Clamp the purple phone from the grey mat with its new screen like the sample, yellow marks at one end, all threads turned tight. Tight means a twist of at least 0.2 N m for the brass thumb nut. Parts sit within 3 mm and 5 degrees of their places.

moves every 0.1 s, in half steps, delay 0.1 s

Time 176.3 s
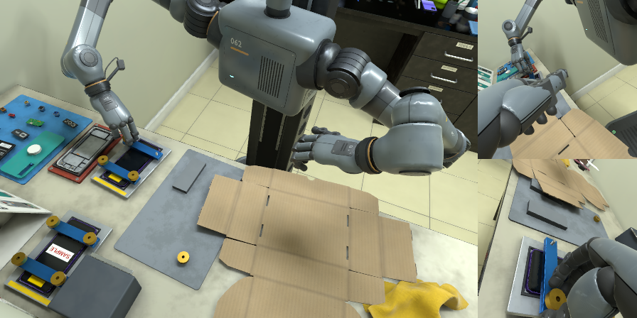C549 R425659411500600500571501429027t516525623i525568624m506569624r487542558e414582508 L550626362502597522587509452000t567405579i527419605m506415611r484421606e629628381

R496500498499382498500r500499504
R498500501500382500500r500499504e475504395
R498498501500382500500
R499500498500382500500r500500503
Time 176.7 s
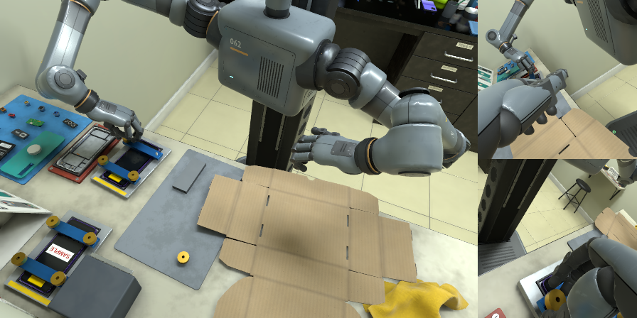C549 R424659410500600499598500522028t516525623i526569624m506569624r487540565e407583482 L550626362502597522587509452000t567405579i527419605m506415611r484421606e629628381

R498500497500384500500e501498410
R498500497501384502500
R499500498500382503500
R499500498498382501500e512482449
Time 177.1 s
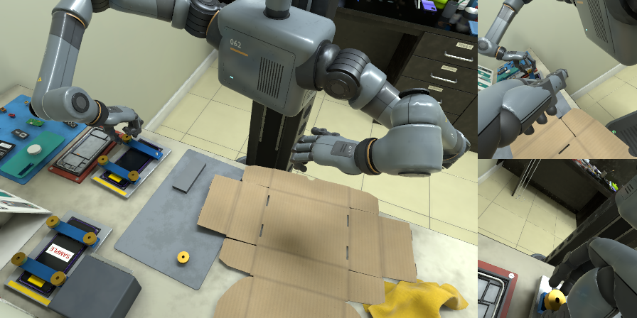C549 R424659410501600500545500589028t516525623i526569624m506569624r487541566e407582465 L550626362503597522587509452000t567405579i527419605m506415611r484421606e629628381

R500498497498384501500
R500500497500382503500
R500500497500382503500e511472495
R500498497498384501500
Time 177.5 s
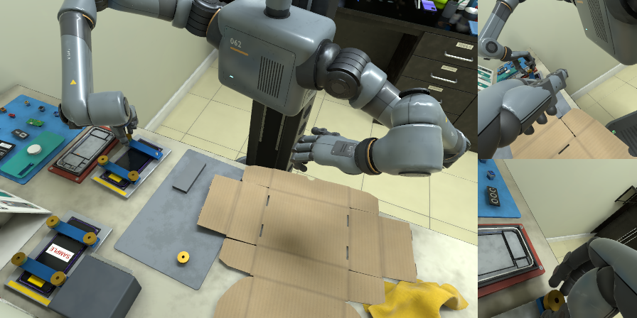C549 R424659409500600500459500591028t516525623i526569624m506569624r487541566e410577460 L550626362503597522587509452000t567405579i527419605m506415611r484421606e629628381

R502498499500384500500
R503498500500382500500e501474549
R501500502499384498500t501499500
R503500500499384498500
